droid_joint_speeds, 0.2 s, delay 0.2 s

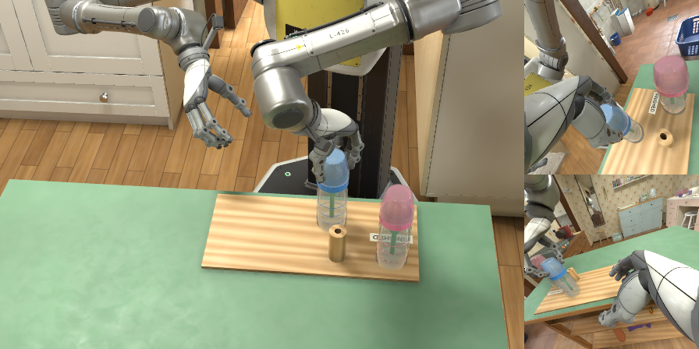R joints 64 61 -45 131 -121 55 -75, 498 -6 133, -2 78 -62, 100 2 0, 77, tips 11 4 134, 25 98 136, 7 98 136, -12 98 131. L joints 119 53 -107 93 142 -107 -147, 555 235 158, 1 1 -100, 94 -34 1, 49, tips 13 -17 134, 26 -81 135, 7 -84 135, -12 -76 131. Torso joints 575. Camera 1473 617 1106, -62 -36 -70, -47 88 -4

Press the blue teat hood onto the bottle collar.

[0.00, 0.00, 0.00, 0.01, -0.01, 0.00, 0.01, 0.25, 0.000, 0.000, 0.000, 0.000, 0.000, 0.000, 0.000, 0.000, 0.000, 0.000, 0.000, 0.000, 0.01, 0.00, 0.01, -0.01, 0.00, -0.02, 0.00, 0.50, -0.002, 0.005, 0.001, 0.000, 0.000, 0.000, 0.000, 0.000, 0.000, 0.000, -0.006, 0.001, 0.002]
